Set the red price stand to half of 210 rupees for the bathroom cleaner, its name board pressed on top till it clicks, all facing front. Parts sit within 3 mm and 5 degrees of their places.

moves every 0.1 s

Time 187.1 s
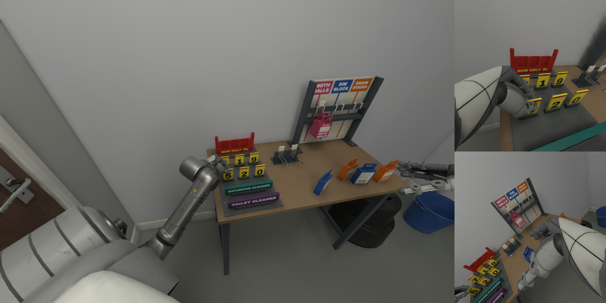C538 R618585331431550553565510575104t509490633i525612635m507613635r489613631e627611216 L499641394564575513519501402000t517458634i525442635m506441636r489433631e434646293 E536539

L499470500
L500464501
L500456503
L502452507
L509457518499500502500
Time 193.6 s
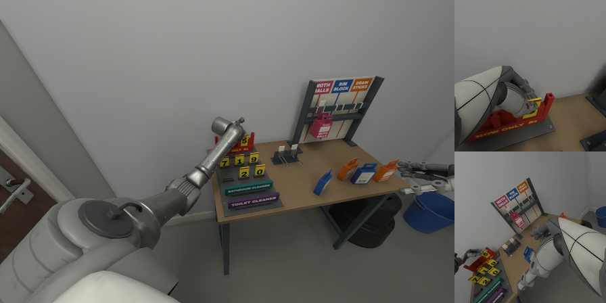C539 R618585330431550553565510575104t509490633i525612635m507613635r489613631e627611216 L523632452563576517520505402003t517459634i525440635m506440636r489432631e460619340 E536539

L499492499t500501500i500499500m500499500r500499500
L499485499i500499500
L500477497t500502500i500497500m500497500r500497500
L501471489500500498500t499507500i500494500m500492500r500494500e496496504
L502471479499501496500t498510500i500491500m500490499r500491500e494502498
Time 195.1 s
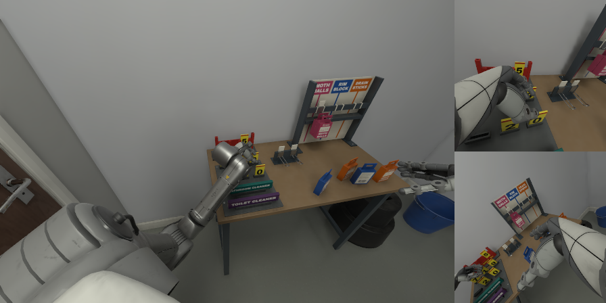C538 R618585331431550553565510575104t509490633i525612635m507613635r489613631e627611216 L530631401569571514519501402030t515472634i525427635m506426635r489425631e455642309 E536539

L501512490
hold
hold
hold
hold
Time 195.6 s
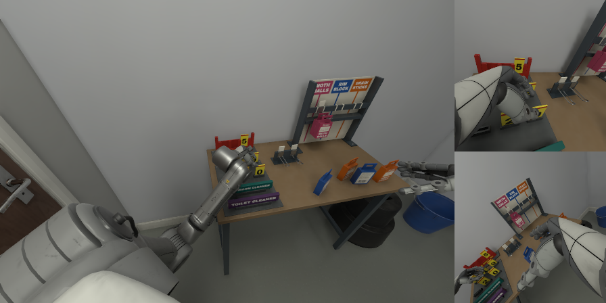C538 R618585331431550553565510575104t509490633i525612635m507613635r489613631e627611216 L530633400569571514519500402030t515472634i525427635m506426635r489425631e455643306 E536539

hold
L499500500
L499500501
hold
hold
hold
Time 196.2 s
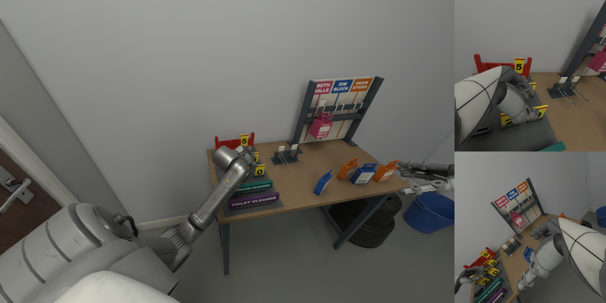C538 R618585331431550553565510575104t509490633i525612635m507613635r489613631e627611216 L530633400569571513519500402030t515472634i525427635m506426635r489425631e454643306 E536539

L504506500t500497500i500503500m500503500r500504500
L510513501t501495500i500505500m500505500r500505500e505500499
L515519502m500505500r500505500
L516521502t501496500i500505500m500505500r500505500
L513518501t501497500i500505500m500505500r500505500e506500500
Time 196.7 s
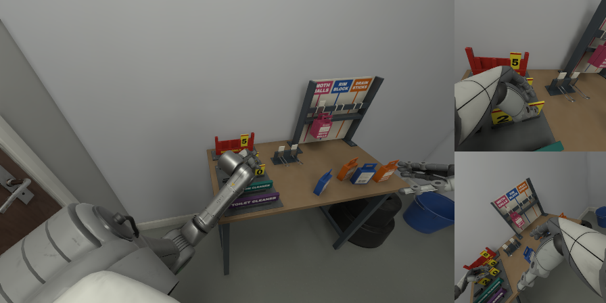C538 R618585331431550553565510575104t509490633i525612635m507613635r489613631e627611216 L535640401569571513519500402019t516467634i525432635m506432635r489431631e457644305 E536539

L508512501t501496500i500505500m500505500r500505500e500499503
L503505501t501496500i500505500m500505500r500505500e499498504
Lt501496500i500505500m500505500r500505500e500499502
Lt501496500i500505500m500505500r500506500
Lt501496500i500505500m500505500r500506500
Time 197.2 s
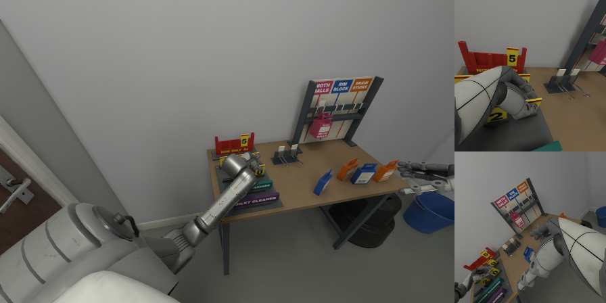C538 R618585331431550553565510575104t509490633i525612635m507613635r489613631e627611216 L538644402570571514519500402005t517461634i525440636m506440635r489440632e457643306 E536539

Lt501496500i500506500m500505500r500505500
Lt500498499i500502499m500501499r500502499
Lt501491497i499504498m500502498r500503499
Lt502484494i498506496m500503497r500504498
Lt502483494i498508497m500504498r500503499
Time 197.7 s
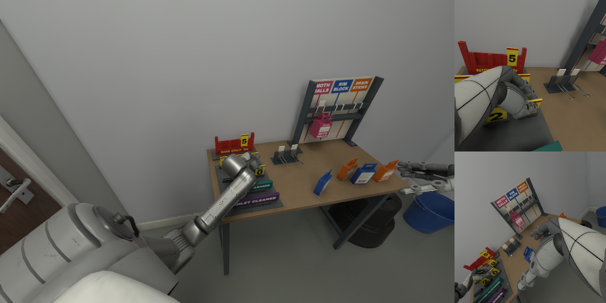C539 R618585331431550553565510575104t509490633i525612635m507613635r489613631e627611216 L538644402569571514519500402001t517460634i525443635m506442635r489442632e457643306 E536539

Lt501484494i498508497m500505498r500504498
Lt501485495
Lt501485495
Lt501485495
Lt501484495
Lr500497500
hold
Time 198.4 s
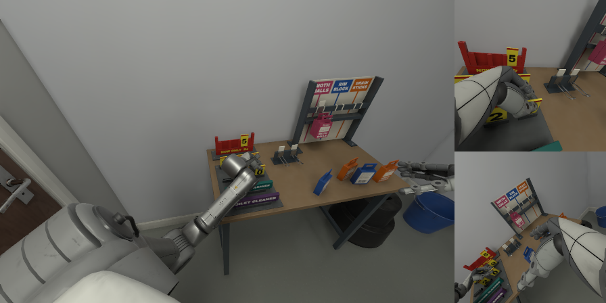C539 R618585331431550553565510575104t509490633i525612635m507613635r489613631e627611216 L538644402569571514519501402000t517459634i524443635m507442635r488441632e457643306 E536539

Lr501496500
Lt503486494r501496500
hold
Lr499497500
Lr499497500
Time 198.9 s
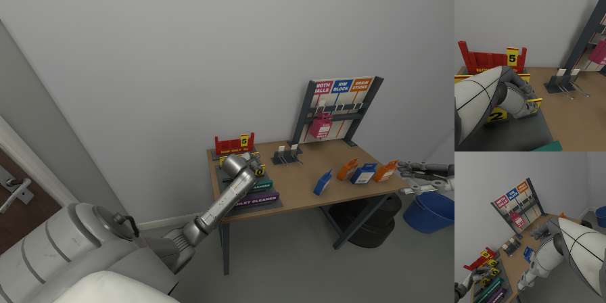C538 R618585331431550553565510575104t509490633i525612635m507613635r489613631e627611216 L538644402569571514519500402000t517459634i524443635m507442635r489436632e457643306 E536539

hold
hold
hold
L499490499
L499480499
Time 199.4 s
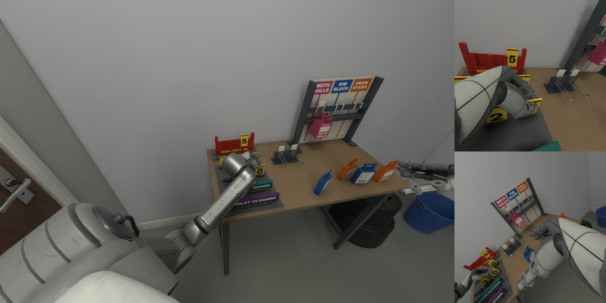C539 R618585331431550553565510575104t509490633i525612635m507613635r489613631e627611216 L538641402569571514519500402000t517459633i524443635m507442635r488434632e457643306 E536539

L499469500
L499462501
L498454504
L494451508e505484531
L486458519499499502500e500480536
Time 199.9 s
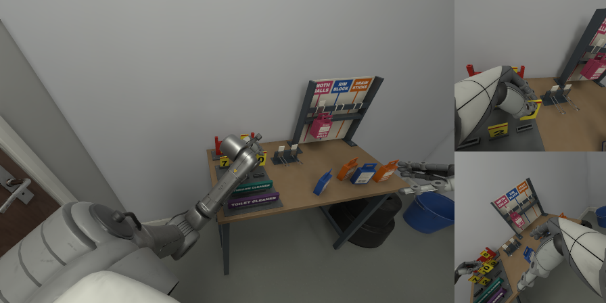C538 R618585331431550553565510575104t509490633i525612635m507613635r489613631e626611216 L536621404569571514519500402000t517458633i524443635m507442635r488434632e460639316 E536539

L478469531499498505500
L472483539499498506500
L469492542500498506500
L467497543500498506500
L468497543500498506500
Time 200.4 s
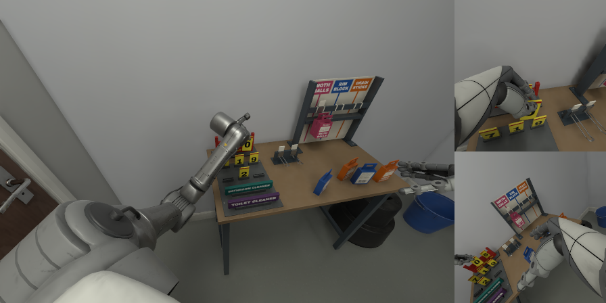C539 R618585330431550553565510575104t509490633i525612635m507613635r489613631e627611216 L522615425561578515522501402000t517458633i524443635m507442635r488434632e455628331 E536539

L469497542500498506500
L472498541500498506500e491477524
L478500540500498504500e495478521
L485501537e500480518
L491504528
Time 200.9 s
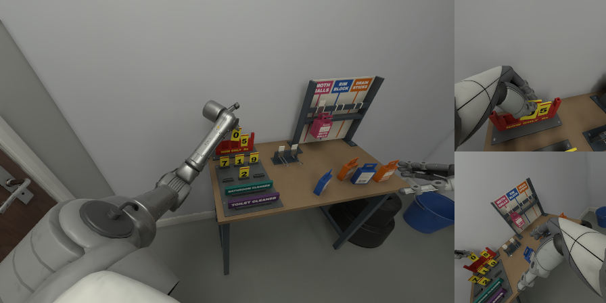C539 R618585330431550553565510575104t509490633i525612635m507613635r489613631e627611216 L510615446556582515524501403000t517458633i524443635m507442635r488434632e452617342 E536539

L495505518
L498504508
L500501502
hold
hold
L500499499501500500500
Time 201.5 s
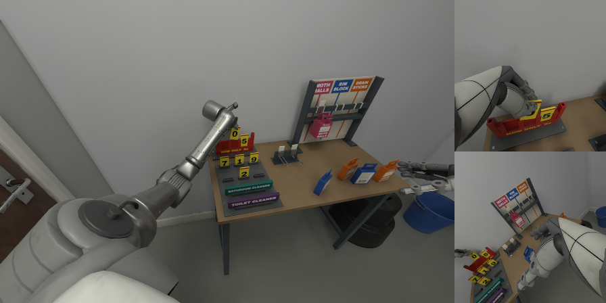C539 R618585330431550553565510575104t509490633i525612635m507613635r489613631e627611216 L510617449555582516524502403000t517458633i524443635m507442635r488434632e452615344 E536539

hold
L500499499502499501500
L501499500503497502500
L502500500504497503500
L501502499
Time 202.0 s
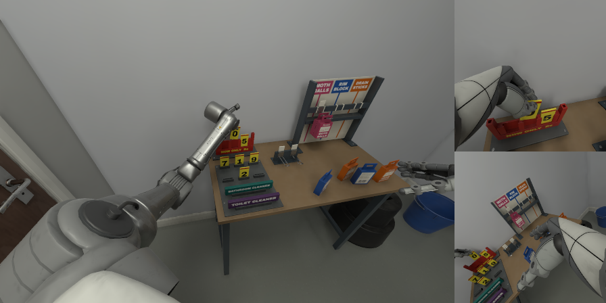C539 R618585330431550553565510575104t509490633i525612635m507613635r489613631e627611216 L510617450553582520527506404000t517458633i524443635m507442635r488434632e453616344 E536539

L500504499
L499506499
L499505500
hold
L501500501
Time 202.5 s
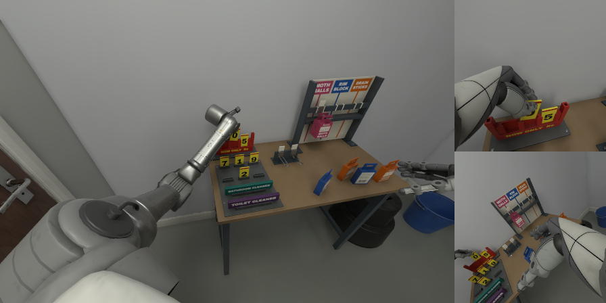C539 R618585330431550553565510575104t509490633i525612635m507613635r489613631e627611216 L510620450552583521527507404000t517458633i524442635m507442635r488434632e453617343 E536539

L502499502
L503499501
L504500500
L502502499500500497500
L496505497501500492500
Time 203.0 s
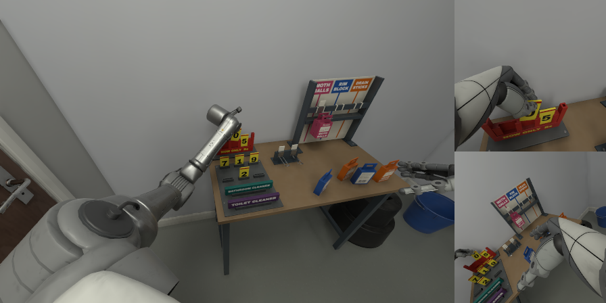C539 R618585330431550553565510575104t509490633i525612635m507613635r489613631e627611216 L512620451553582521527507404000t517458633i524442635m507442635r488434632e454616343 E536539

L493505496502500492500
hold
hold
L500499499500500499500
L500499499
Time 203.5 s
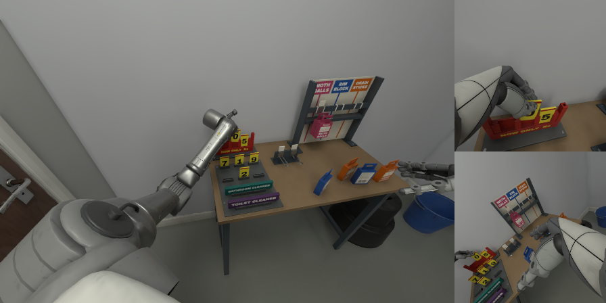C539 R618585330431550553565510575104t509490633i525612635m507613635r489613631e627611216 L510622450559577522528506404000t517458633i524442635m507442635r488434632e452619340 E536539

hold
L498501499501500498500
L495505498503499493500
L494511497504499492500
L495516497503499494500
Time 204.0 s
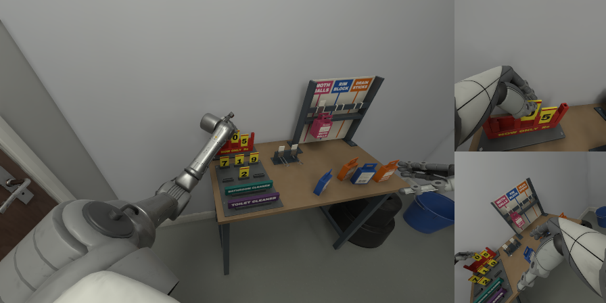C539 R618585330431550553565510575104t509490633i525612635m507613635r489613631e627611216 L509624450564572525529507405000t517458633i524442635m507442635r488434632e451623337 E536539

L498517498501500496500
L499516499
L500512499
L500509499
L500505499
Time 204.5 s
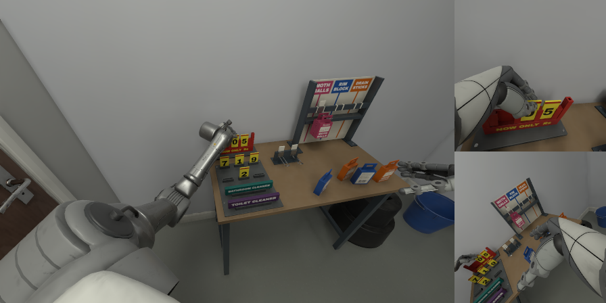C539 R618585330431550553565510575104t509490633i525612635m507613635r489613631e627611216 L509631450567570525529507405000t517458633i524442635m507442635r488434632e451626334 E536539

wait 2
L500501500
hold
Lt501493498i499504499m500503499r500498500
L500500500t500499500i500499500m500500501r500499500
L500499500t500501500m500499500
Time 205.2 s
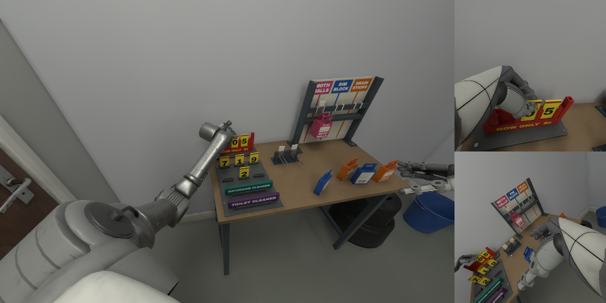C538 R618585331431550553565510575104t509490633i525612635m507613635r489613631e627611216 L509631450567570526529507405002t517459634i524441636m507441636r488432632e451626334 E536539

L500497500
L500491499t500500499i500499500m500499499r500499500
L500483499t500500499i500498500m500498500r500498500
L500475496t499504500i500495500m500495500r500495500
L500469492499502501500t498510501i500490500m500490500r500493500e495491509
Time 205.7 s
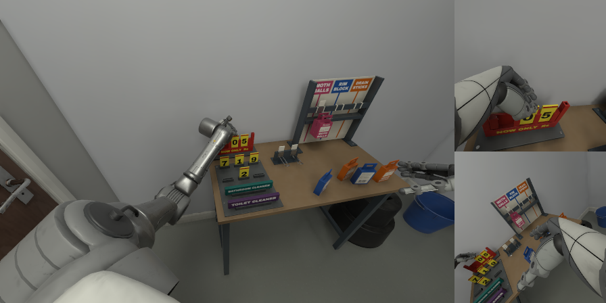C539 R618585330431550553565510575104t509490633i525612635m507613635r489613631e627611216 L509625449567570525529507405009t516463633i524438635m507437635r488429632e451624335 E536539

L500473481497505501500t498513501i500487500m500488500r500491500e489493506
L500485467494508502500t498509501e483499499
L498501456494508502500t499504500r500498500
L494512453496506501500t500500501r500501500
L492521456t500499500r500503500
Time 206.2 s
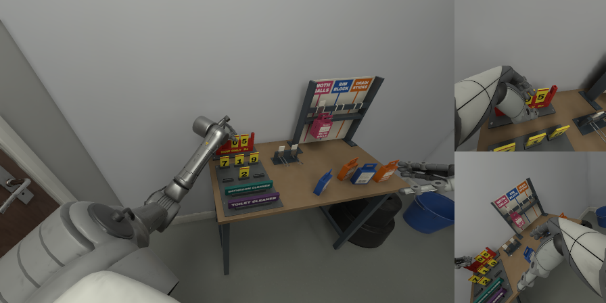C539 R618585330431550553565510575104t509490633i525612635m507613635r489613631e627611216 L508623431567573514519501402030t515473635i524426635m507427635r488423632e443627331 E536539

L492526462
L495526470r500502500
L498521480
L500514489
L500507495
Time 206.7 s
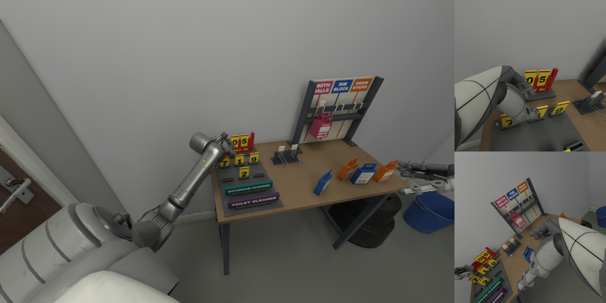C539 R618585331431550553565510575104t509490633i525612635m507613635r489613631e627611216 L506633420567573513519500402030t515472634i524426635m507427635r488425632e439636318 E536539

hold
hold
hold
L505505501t501497500i501504500m499504500r500504500
L510513502t501495500i501505500m499505500r500506500
L515519502i500505500m500505500r500506500
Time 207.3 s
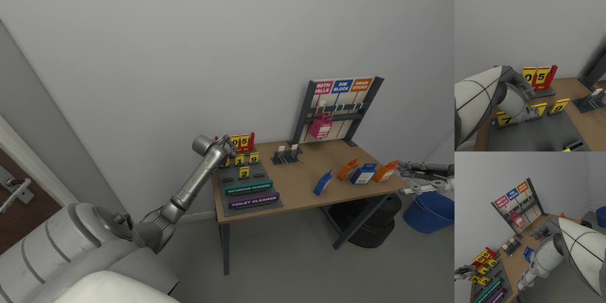C539 R618585331431550553565510575104t509490633i525612635m507613635r489613631e627611216 L509637420567573512518500402022t515469634i525430636m506431635r488430632e440637317 E536539

L516520502t501496500i500506500m500505500r500506500
L514517502t501496500i500505500m500505500r500506500
L509511501t501496500i500506500m500505500r500506500
L504505500t501496500i500506500m500505500r500506500
Lt501496500i500506500m500505500r500506500
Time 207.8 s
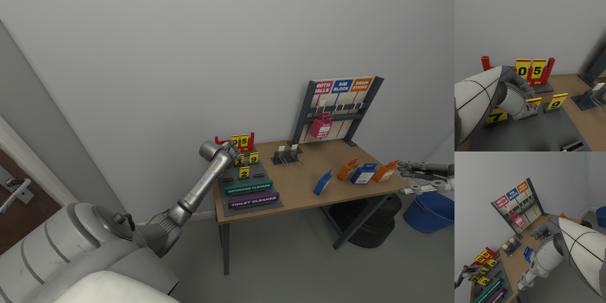C539 R618585331431550553565510575104t509490633i525612635m507613635r489613631e627611216 L514644421567573513518500402008t516463634i525439636m506438636r488439632e445638316 E536539

Lt501496500i500506500m500505500r500506500
Lt501496501i500506500m500506500r500505499
Lt500499500i500503500m500502500r500502499
Lt501493498i499504498m500501499r500503499
Lt501486495i498506497m500502498
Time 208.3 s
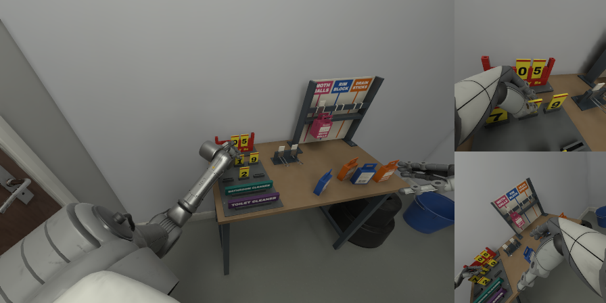C539 R618585331431550553565510575104t509490633i525612635m507613635r489613631e627611216 L514644421567573513518500402002t517461635i525443636m506442636r488442632e445638316 E536539

Lt502482493i498508496m500504497
Lt502483493r501504498
Lt502483494i498511496m500506498
Lt501483494
Lt501483494
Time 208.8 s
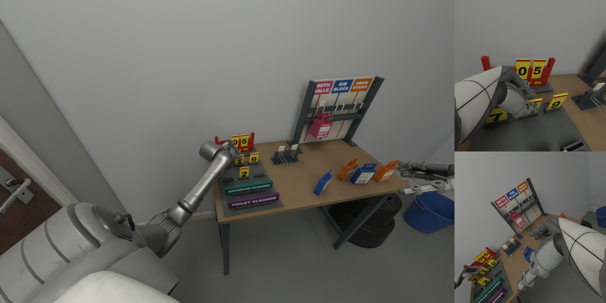C539 R618585331431550553565510575104t509490633i525612635m507613635r489613631e627611216 L514644421567573513518500402000t517460634i525444636m507443635r489443632e445638316 E536539

Lt502482494i497509496m499505498r500503499
Lt502482494
Lr500497500
Lr501496500
hold
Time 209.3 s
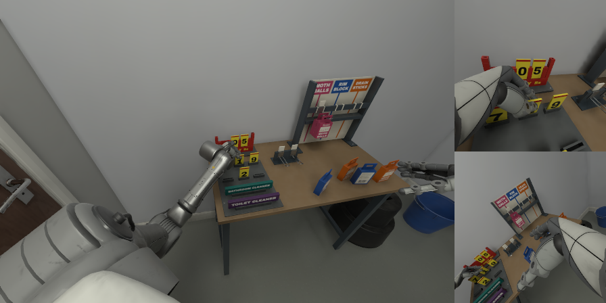C539 R618585331431550553565510575104t509490633i525612635m507613635r489613631e627611216 L514644421567573513518500402000t517459634i524443636m506443636r490440632e445638316 E536539

Li499510496r501497500
Lr500497500
Lr500497500
Lt503483494r499497500
hold
hold
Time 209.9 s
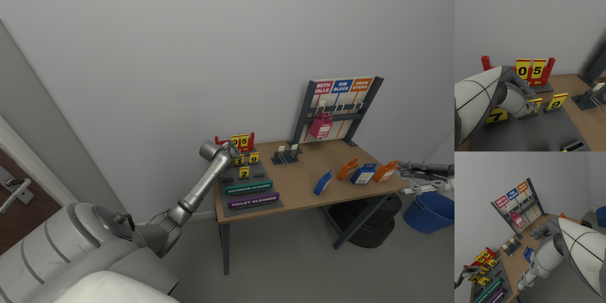C539 R618585331431550553565510575104t509490633i525612635m507613635r489613631e627611216 L514644421567573513519500402000t517459634i525444636m507443636r489435632e445638316 E536539

hold
L500490499
L500481499
L499471499
L498466500e498490516
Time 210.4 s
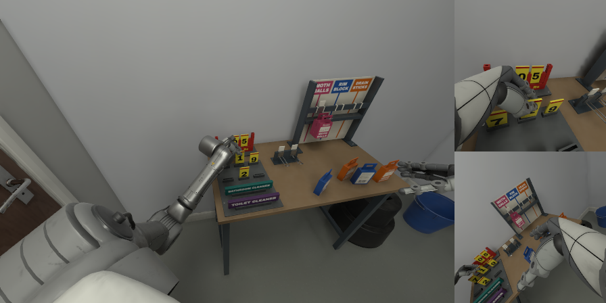C539 R618585331431550553565510575104t509490633i525612635m507613635r489613631e627611216 L514636421567573513519500402000t517459634i525444636m507442636r489435632e445637318 E536539

L495459503500500501500e497486522
L491455508500499502500e497482527
L481461517499498506500
L473470526499497510500
L469479532499496511500
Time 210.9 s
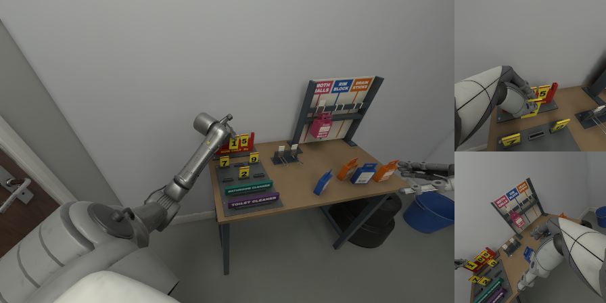C539 R618585331431550553565510575104t509490633i525612635m507613635r489613631e627611216 L505618430559580514522501402000t517459634i525444636m507442636r489435632e442627331 E536539

L471484533499497510500
L477491533499498507500
L485496532
L492502525
L496505517
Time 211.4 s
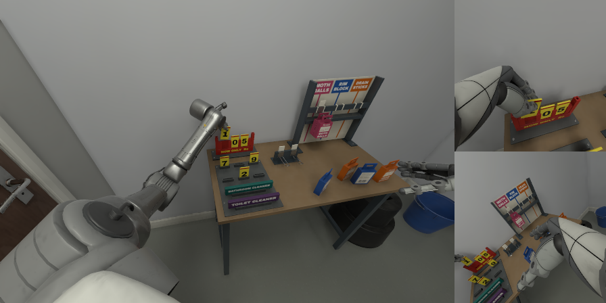C539 R618585330431550553565510575104t509490633i525612635m507613635r489613631e627611216 L496616446552584514524501403000t517459634i525444636m507442636r489435632e441616342 E536539

L499504507
L500501502
L500499499
hold
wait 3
L501498498
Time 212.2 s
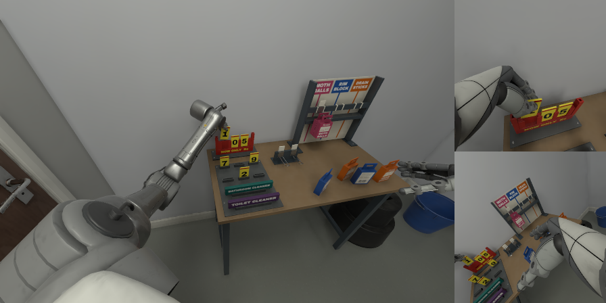C539 R618585330431550553565510575104t509490633i525612635m507613635r489613631e627611216 L496617447552584515524502403000t517459634i525444636m507442636r489435632e442615343 E536539

hold
hold
hold
L500502499500500501500
L500505499499501502500
L500507499499501502500
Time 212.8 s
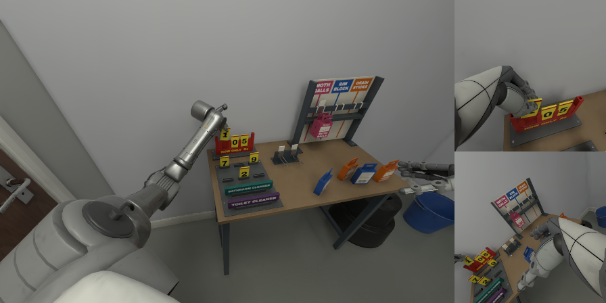C539 R618585330431550553565510575104t509490633i525612635m507613635r489613631e627611216 L497618447551585513523501403000t517459634i525444636m507442636r489435632e442615343 E536539

L499506499
L499504500
L499501501
L501499502
L502499501
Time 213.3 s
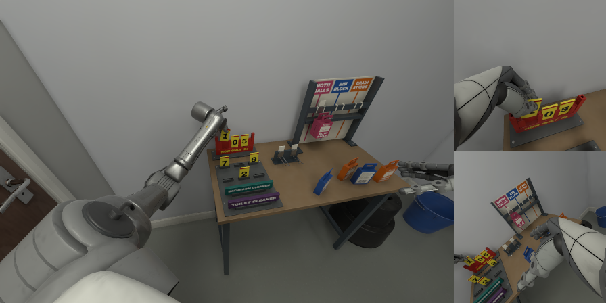C539 R618585330431550553565510575104t509490633i525612635m507613635r489613631e627611216 L497620448550585513523501403000t517459634i525444636m507442636r489435632e442615343 E536539

L504499500
L504501499
L500503498501500496500
L495505497502500492500
L494504497501500493500
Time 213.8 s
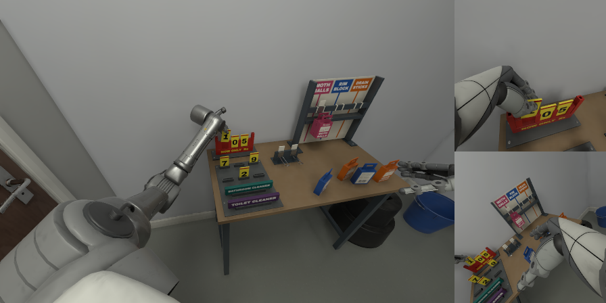C539 R618585330431550553565510575104t509490633i525612635m507613635r489613631e627611216 L497622448556582514523501403000t517459634i525444636m507442636r489435632e442617341 E536539

hold
hold
hold
hold
L496503498502499495500
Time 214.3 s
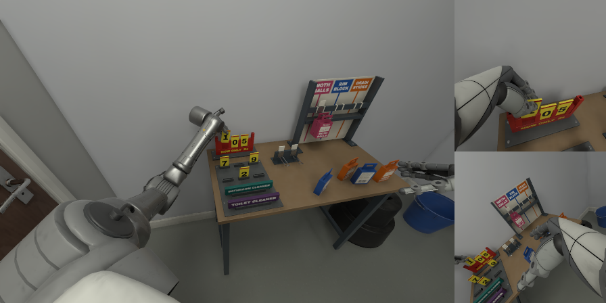C539 R618585330431550553565510575104t509490633i525612635m507613635r489613631e627611216 L497622448557581514523501403000t517459634i525444636m507442636r489435632e442618340 E536539

L494508498503499491500
L494515497502500492500
L496517498501500495500
L498517499
L500514499
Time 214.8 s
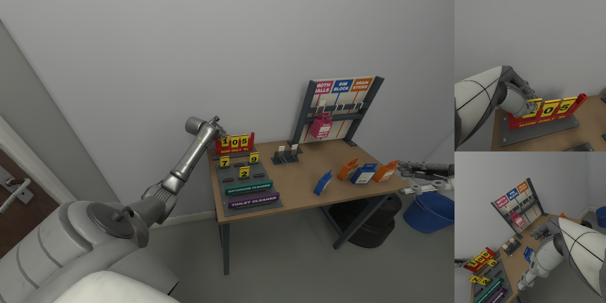C539 R618585330431550553565510575104t509490633i525612635m507613635r489613631e627611216 L495630447565574517524501403000t517459634i525444636m507442636r489435632e440623335 E536539

L500510499
L500506498
L500502499
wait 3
Lt502491497i499505498m500503499r500498500
L500497499t500501500i500501500m500501500r500499500
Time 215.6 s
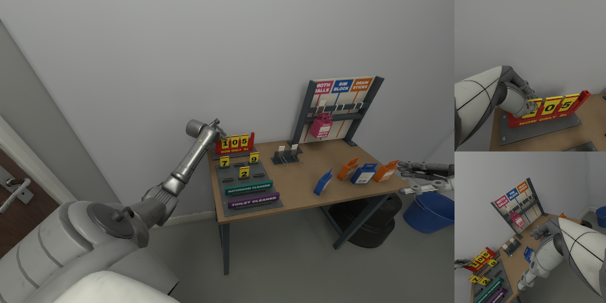C539 R618585330431550553565510575104t509490633i525612635m507613635r489613631e627611216 L495633447565574517524501403000t517459634i526443636m507442636r489434632e441624334 E536539

L500495499i500499500m500499500
L500493499
L500486498t500500499i500499500m500498500r500499500
L500478498t500501500i500499500r500498500
L501471494500501500500t499504500i500495500m500495500r500495500
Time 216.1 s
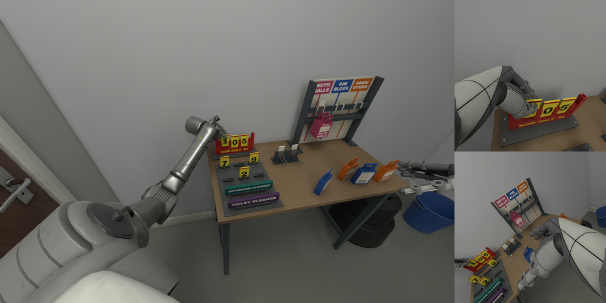C539 R618585330431550553565510575104t509490633i525612635m507613635r489613631e627611216 L495628447565574517524501403005t517462634i526442636m507440636r489433632e441623335 E536539

L503468486500502499500t499507500i499490499m500491499r500493500e494493505
L507477471500503499500t498510500i499488500m500489499r500491500
L511490456499504498500t498511500i500488500m500489500r500490500
L514501448499504499500t498511500i500489500m500489500r500489500
L515504447t499507500i500492500r500493500
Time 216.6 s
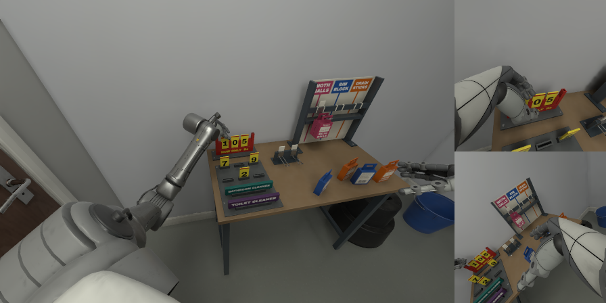C539 R618585330431550553565510575104t509490633i525612635m507613635r489613631e627611216 L499619431567573514520500402033t514475634i525426635m507425636r489419632e437627330 E536539

L515507447t500502500r500498500
L515508446r500501500
L515508446r500503500
L515508447
L515508447r500503500
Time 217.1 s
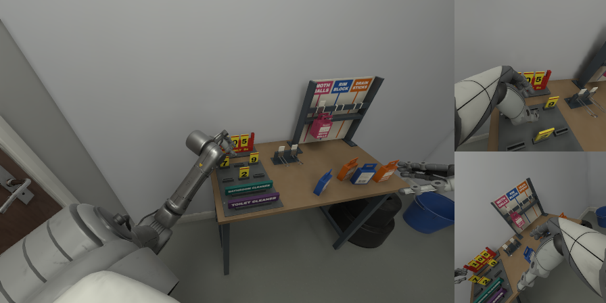C539 R618585331431550553565510575104t509490633i525612635m507613635r489613631e627611216 L507623405566573514520501402040t514477634i525421636m507421635r489418632e438639313 E536539

L515509448
L514513451e502515465
L512518455e501514463
L509525462e500513462
L507529471
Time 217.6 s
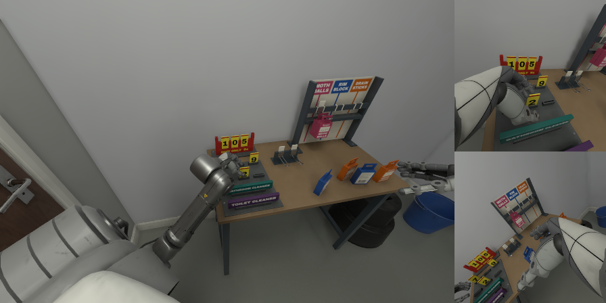C538 R618585331431550553565510575104t509490633i525612635m507613635r489613631e627611217 L513631382567573514520501402040t514477634i525421636m507421635r489420632e439647294 E536539

L504527481
L502522488
L500512494
hold
hold
